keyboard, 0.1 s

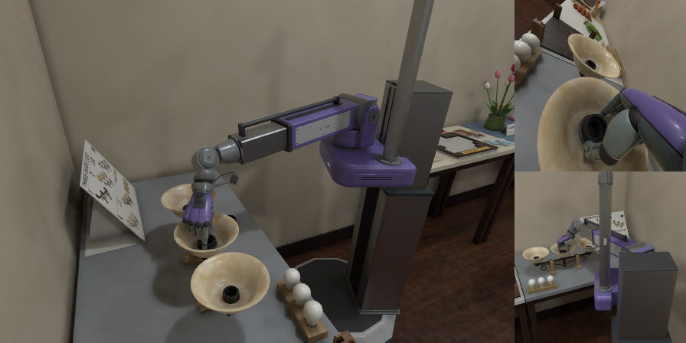R -138 577 720, 1 100 1, -8 1 -100, 24, tips 16 15 122, 15 76 123, 7 33 70, -8 29 64, -17 31 56. Base. Camera 726, 1 44 90, 100 -1 0

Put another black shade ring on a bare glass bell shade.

> a1 w1 e11 x15
